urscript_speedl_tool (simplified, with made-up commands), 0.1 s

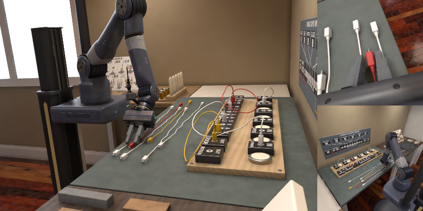R -118 348 984, -29 59 -76, -94 0 35, 21. Base. Camera 1187, -2 22 97, 100 7 0

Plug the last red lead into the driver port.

speedl(in_tool([-0.006, 0.002, 0.003, 0.00, 0.00, 0.00]), a=5)
rq_move(255)
set_base([0.000, 0.000, 0.00])
